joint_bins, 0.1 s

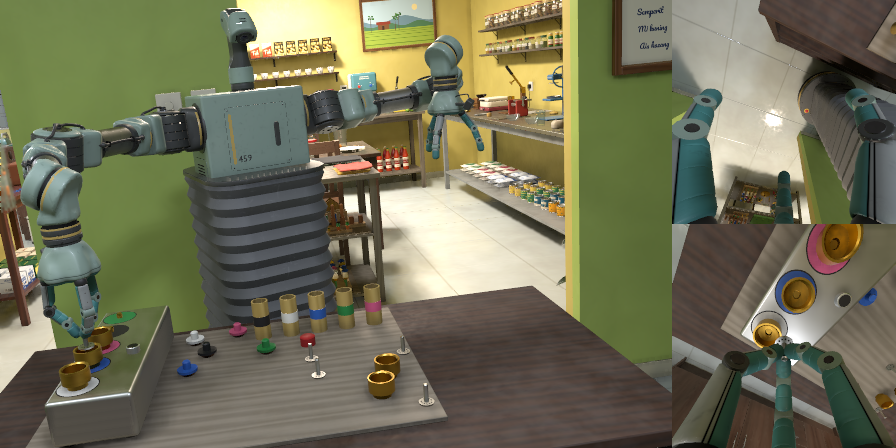R joints 93 50 -104 52 -111 99 73, 574 -504 189, -1 1 -100, 22 97 1, 3, tips 0 -9 146, 8 4 146, -9 5 146. L joints 114 88 -89 124 -130 142 -74, 304 439 338, 0 -1 -100, 53 -85 0, 142, tips 0 82 147, 71 -41 147, -71 -41 147. Torso joints 430. Base. Camera 1654 -521 561, -88 41 -23, 44 89 -10

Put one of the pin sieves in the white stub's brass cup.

125 127 130 124 129 125 129 0 128 128 128 128 128 128 128 128 128 128 128 128 128 128 128 128 255 128 128 128 128 128 128 128 128 128 128 128 128 128
